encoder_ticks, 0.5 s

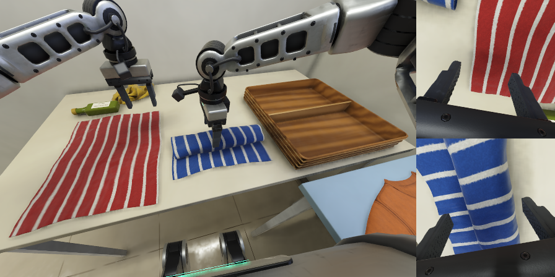R joints 111 23 -114 101 -73 72 -24, 423 -69 73, 0 0 -100, 100 9 0, 95. L joints 92 27 -80 76 -91 101 50, 524 141 132, 0 0 -100, -1 100 0, 66. Torso joints 320. Base. Head -9 49. Camera 117 -12 390, 65 -10 -75, -15 -99 0
3310,2311,748,3195,1216,2866,1772,95,3091,2358,1143,2916,1008,3199,2611,66,320,0,0,2048,1950,2601

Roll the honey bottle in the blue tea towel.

3285,2296,720,3185,1193,2831,1775,92,3091,2359,1143,2916,1008,3199,2612,66,320,0,0,2048,1949,2601
